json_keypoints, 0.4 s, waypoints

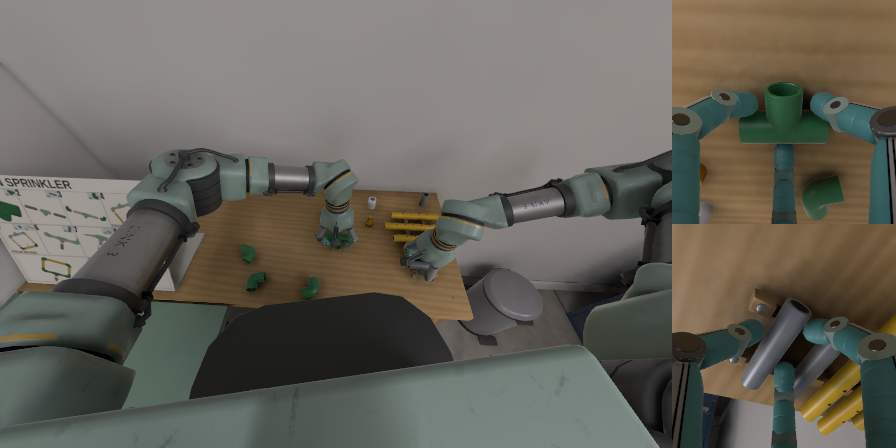R 363 -283 32, 14 -3 -99, 97 -18 14, 37, tips 0 -27 147, 23 13 147, -23 13 147. L 478 -60 21, 0 0 -100, -33 94 0, 48, tips 0 32 147, 28 -16 146, -28 -16 147. Base. Head -7 53. Camera 100 -11 598, 60 -7 -80, -12 -99 0
{"right": {"points": [346.0, -279.4, 151.3, 334.8, -277.4, 28.5, 390.2, -287.8, 36.5], "thumb": [0.0, -26.5, 146.9], "index": [22.8, 13.1, 146.8], "middle": [-23.0, 13.4, 146.6]}, "left": {"points": [477.8, -59.6, 141.1, 466.9, -27.7, 21.1, 489.5, -91.5, 21.2], "thumb": [0.0, 31.8, 146.5], "index": [27.7, -15.8, 146.3], "middle": [-27.7, -15.8, 146.8]}, "base": [0.0, 0.0, 0.000], "head": [-0.119, 0.919]}

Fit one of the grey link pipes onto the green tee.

{"right": {"points": [345.9, -279.2, 148.0, 334.8, -277.1, 25.1, 390.5, -287.5, 33.3], "thumb": [0.0, -26.8, 147.0], "index": [23.2, 12.8, 146.4], "middle": [-23.3, 13.7, 146.7]}, "left": {"points": [476.9, -59.2, 137.8, 466.0, -27.2, 17.7, 488.7, -91.4, 17.9], "thumb": [0.0, 32.0, 147.2], "index": [27.3, -15.8, 146.9], "middle": [-28.0, -15.9, 146.9]}, "head": [-0.121, 0.919]}
